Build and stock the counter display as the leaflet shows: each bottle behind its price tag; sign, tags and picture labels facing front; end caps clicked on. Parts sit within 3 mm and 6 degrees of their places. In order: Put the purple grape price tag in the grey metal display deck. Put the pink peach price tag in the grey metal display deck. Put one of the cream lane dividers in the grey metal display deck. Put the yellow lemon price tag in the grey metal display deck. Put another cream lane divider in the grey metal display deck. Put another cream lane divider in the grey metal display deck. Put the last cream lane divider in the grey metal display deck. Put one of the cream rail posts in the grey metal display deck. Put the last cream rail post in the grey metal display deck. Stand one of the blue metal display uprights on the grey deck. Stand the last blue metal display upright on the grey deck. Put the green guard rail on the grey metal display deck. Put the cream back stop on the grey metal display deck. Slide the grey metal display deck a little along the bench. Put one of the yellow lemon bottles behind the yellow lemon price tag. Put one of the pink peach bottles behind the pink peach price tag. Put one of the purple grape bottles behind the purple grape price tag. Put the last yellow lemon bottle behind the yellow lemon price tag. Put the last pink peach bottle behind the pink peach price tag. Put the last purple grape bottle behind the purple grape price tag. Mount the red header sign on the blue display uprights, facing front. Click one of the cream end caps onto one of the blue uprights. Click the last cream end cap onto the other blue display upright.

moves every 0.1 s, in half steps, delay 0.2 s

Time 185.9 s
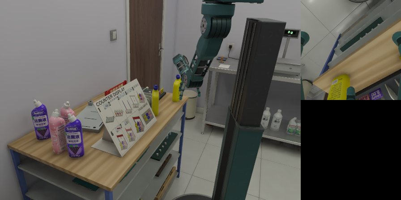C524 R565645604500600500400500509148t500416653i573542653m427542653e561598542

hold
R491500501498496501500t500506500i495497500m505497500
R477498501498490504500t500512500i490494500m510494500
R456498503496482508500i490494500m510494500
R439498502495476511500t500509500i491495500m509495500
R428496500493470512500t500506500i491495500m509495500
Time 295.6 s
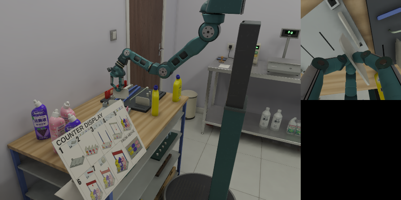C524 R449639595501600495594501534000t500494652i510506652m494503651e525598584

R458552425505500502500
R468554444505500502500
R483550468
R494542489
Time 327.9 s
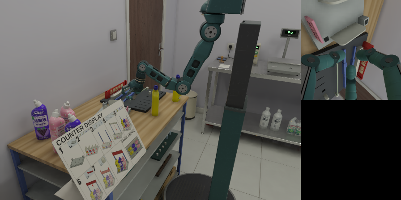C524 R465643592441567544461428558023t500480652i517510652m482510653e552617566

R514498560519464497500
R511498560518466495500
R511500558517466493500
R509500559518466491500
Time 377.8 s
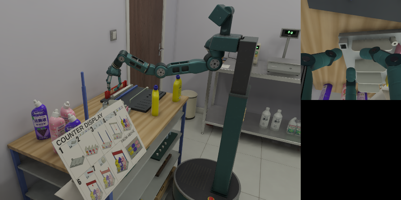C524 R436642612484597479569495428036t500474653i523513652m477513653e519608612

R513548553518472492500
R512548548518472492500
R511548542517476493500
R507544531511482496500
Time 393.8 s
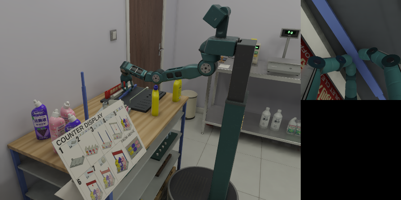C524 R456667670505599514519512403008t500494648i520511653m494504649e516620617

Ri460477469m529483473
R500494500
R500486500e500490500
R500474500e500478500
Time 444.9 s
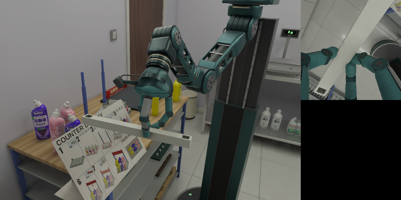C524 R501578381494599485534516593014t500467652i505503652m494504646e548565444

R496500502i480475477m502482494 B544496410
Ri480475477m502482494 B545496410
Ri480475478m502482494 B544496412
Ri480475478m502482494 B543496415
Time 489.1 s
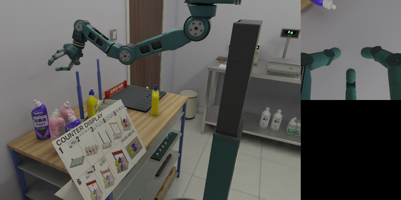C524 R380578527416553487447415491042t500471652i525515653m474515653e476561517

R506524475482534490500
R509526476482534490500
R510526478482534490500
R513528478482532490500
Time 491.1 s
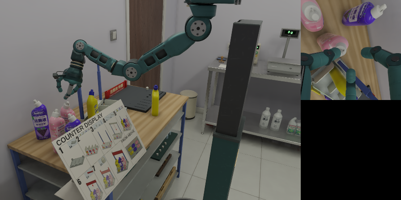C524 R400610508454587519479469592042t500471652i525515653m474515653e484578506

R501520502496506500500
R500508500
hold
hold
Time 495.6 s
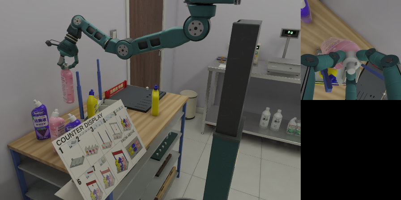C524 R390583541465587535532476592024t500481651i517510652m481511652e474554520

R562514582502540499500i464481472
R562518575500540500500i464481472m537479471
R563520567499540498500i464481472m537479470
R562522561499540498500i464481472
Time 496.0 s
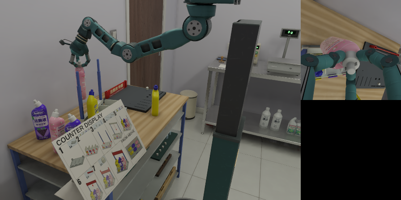C524 R403586563479587544558475577024t500481651i517510652m481511652e479560527

R561524560499540498500i464481472
R558528559500540500500i464481472
R556532560500540500500i464482472
R551534556502538499500i464482472
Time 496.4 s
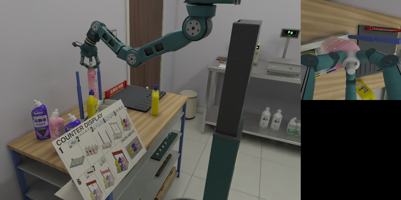C524 R416592576493588547578476558024t500481651i517510652m481511652e485567531

R543534554503536501500i464482472
R533530543501530502500i464482472
R521522532501520502500i464482472
R509508516500510500500i464482472m538479470
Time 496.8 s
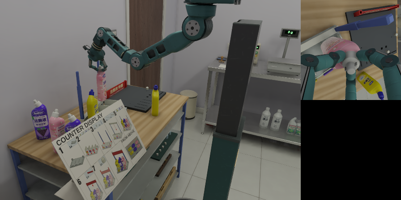C524 R426600588505588548590476535024t500481651i517510652m481511652e490572534

R504500502i464482472m537479470
R501494497i464482472
R502494496501500502500i464482472
Ri464482472
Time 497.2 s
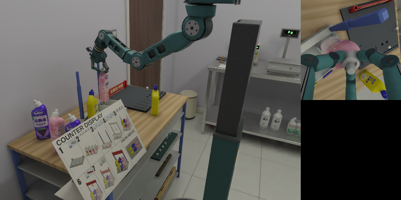C524 R428603591508588547593476529024t500481651i517510652m481511652e491572535

Ri464482472
Ri464482472
R501498497i464482472
R499506498500500496500i464482472
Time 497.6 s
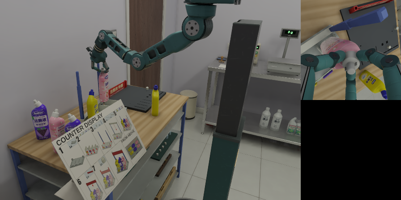C524 R428603591508588547593476529024t500481651i517510652m481511652e491573535

R498518497499498494500i464483472
R499532498i464483473m538479470
R501544497i463483473
R502548499t499527484i463483473
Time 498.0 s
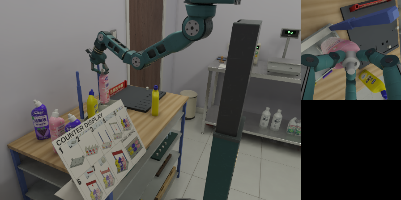C524 R428606591510588547592474530024t500481651i517510652m481511652e491572535

R502546499t499527484i463483473
R502536499t499527484i463483473
R501524497t499527484i463483473
R501510497t499527484i463483473
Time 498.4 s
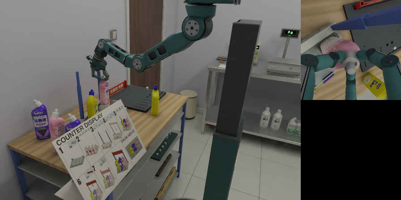C524 R428616591510588547592474530024t500481651i517510652m481511652e492575534

Rt499527484i463483473
Rt499527484i463483473
R502494499t499527484i463483473
Rt499527484i463483473
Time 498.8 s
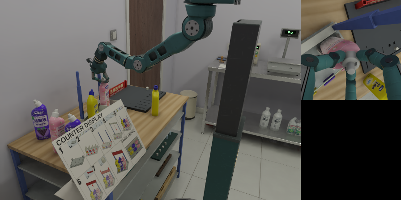C524 R427619591510588547592474530024t500481651i517510652m481511652e493576534

Rt499527484i463483472
R502496499t499527484i463483473
R503498498t499527484i463483473
R503500498t499527484i463483473
R503500498t499527484i463484473m538479469
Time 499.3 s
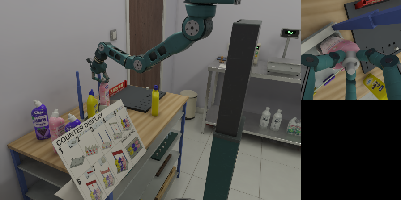C524 R428619591510588547592474530024t500481651i517510652m481511652e493576534

Rt499527484i463484473
R501498497t499527484i463484473
R502502499t500514493i479491489m522488488
Rt500499500i499500500m501500500
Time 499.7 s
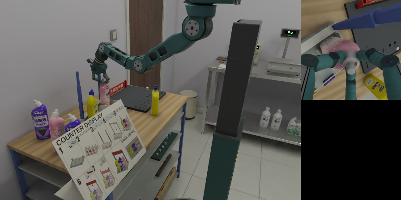C524 R428620591510588547592474530024t500481651i517510652m481511652e493576534

Ri501500500m499500500
Rt500499500i501501500m499501500
Rt500499499i501501499m499501499
R500502500t500498500i501501500m498501500
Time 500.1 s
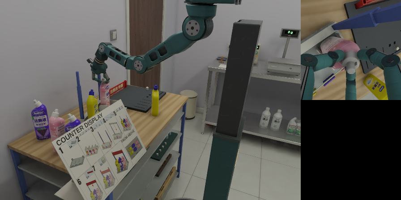C524 R428620590510588547592474530028t500478652i519511653m479512653e493576534

Rt500493501i506504500m495503500
Rt500492501i507504500
Ri505503500m497502500
Rt500498500i502501500
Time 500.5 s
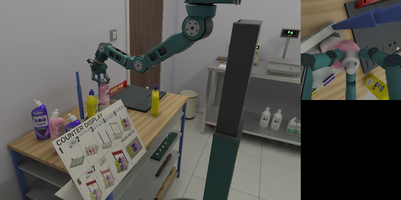C524 R428620591510588547592474530033t500476652i521512652m477513652e493576534

hold
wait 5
R498480489
R496460477
R494444462501502497500
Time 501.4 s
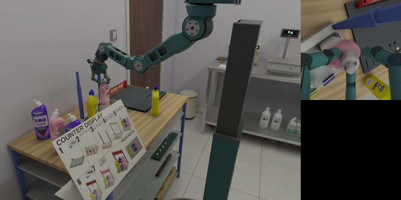C524 R428620591510588547592474530042t500470652i525515652m474515653e494576534

R496440449500502493500
R499442431501504486500
R505450418502506480500
R507460422503506482500
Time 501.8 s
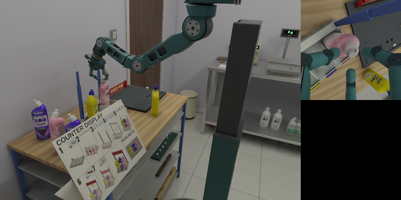C524 R427610584512588547591472529042t500470652i525515652m474515653e491576531

R506470439502504487500
R504482467500502493500
R503494489
hold
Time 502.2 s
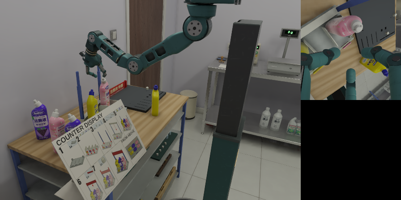C524 R428601568523585548589462526042t500470652i525515652m474515653e486574523

hold
hold
hold
hold
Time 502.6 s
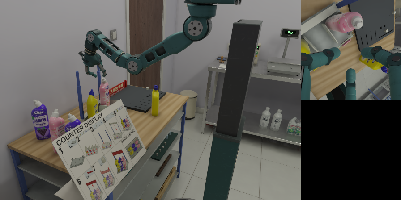C524 R429601567524585548588460526042t500470652i525515652m474515653e486574522

R498500501
hold
R498500501
hold
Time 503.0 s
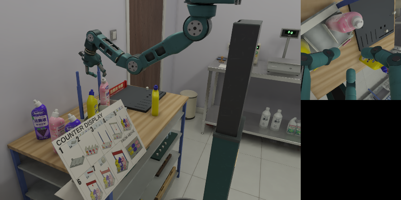C524 R429601567524585548588460525042t500470652i525515652m474515653e486574522

hold
B500500497
B500500489
B500500476
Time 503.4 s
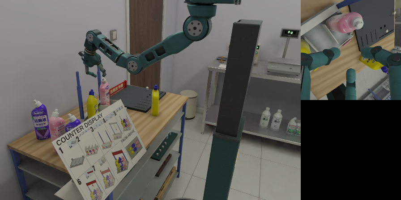C524 R428601567524585548588460525042t500470652i525515652m474515653e486573522

R502500503 B501500462
B501500449
R503500505 B501500440
B501500431
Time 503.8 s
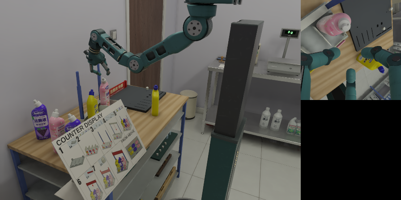C524 R435601578528584546590460519042t500470652i525515652m474515653e488574527

B502500425
R501500501500502500500 B502500421
B501500419
B501500419
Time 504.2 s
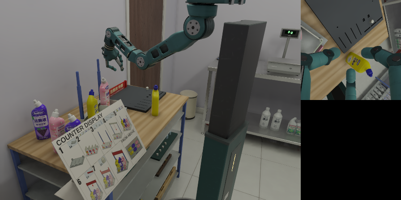C524 R455601603536585539592460500042t500470652i525515652m474515653e496574543

B501500423
R501498498 B502500427
B501500434
B501500443
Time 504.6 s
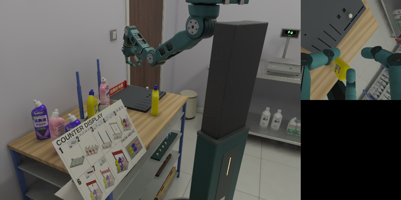C524 R484601627545585529589460479042t500470652i525515652m474515653e510573558

R496500498 B501500454
B501500466
B500500479
R496500499500498500500 B500500491
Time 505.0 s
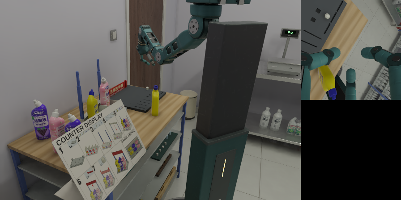C524 R505601638548585523585460466042t500470652i525515652m474515653e523573567

B497500492
B491500483
B483501468
R508496496 B476501455
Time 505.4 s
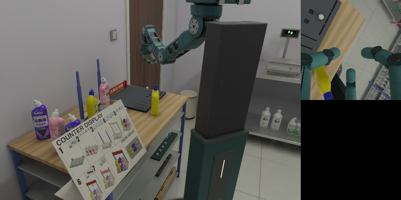C524 R511601640549585521584460463042t500470652i525515652m474515653e526573569

B471501444
B466502437
R503498497 B463502428
B460503423
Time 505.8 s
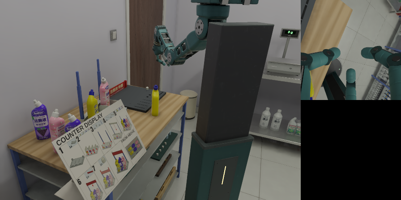C524 R532601638551585515579460454042t500470652i525515652m474515653e539573565

B458503420
R500500500 B457503419
B458503420
B461503423
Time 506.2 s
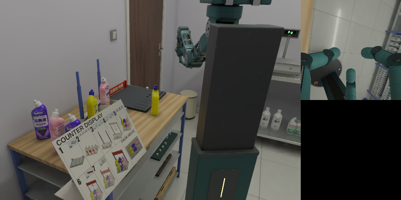C524 R575601624553585502566460436042t500470652i525515652m474515653e562574554

B463503430
B467502438
R495502503 B472502448
B477501457
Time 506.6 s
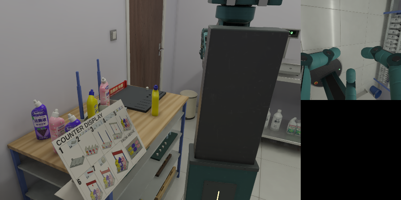C524 R610601604552585491550461423042t500470652i525515652m474515653e582573539

R497502503 B483501469
B491501482
R498502505 B496501495
R496502508 B495501508
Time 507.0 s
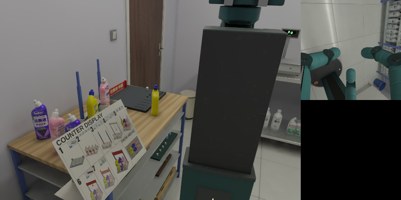C524 R625600590551585485541461418042t500470652i525515652m474515653e591574527

B489500522
B482500536
R495494491 B475500549
R495494489 B469499560
